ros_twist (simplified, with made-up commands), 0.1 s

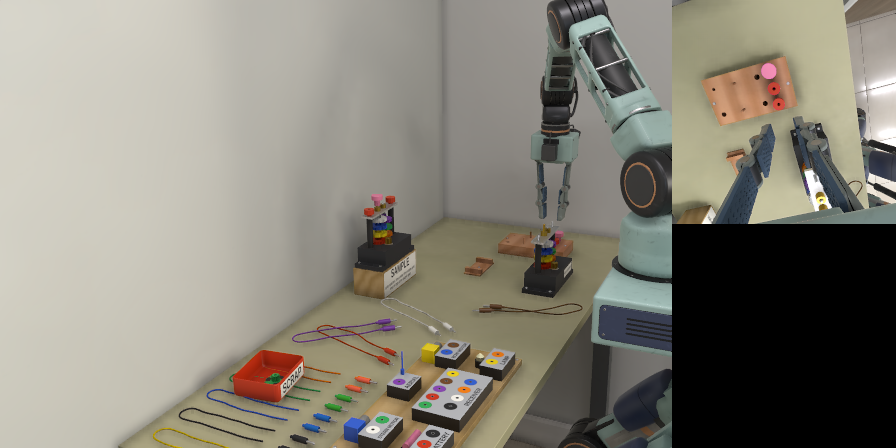R 337 -469 794, 0 1 -100, -100 1 0, 30. Base. Camera -141 1310 1358, 49 -82 -31, -86 -50 -5

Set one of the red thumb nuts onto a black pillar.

twist: {linear: {x: 0.010, y: -0.042, z: -0.139}, angular: {x: 0.00, y: 0.00, z: 0.00}}
gripper: {position: 0.030}
cmd_vel: {linear: {x: 0.000, y: 0.000}, angular: {z: 0.00}}
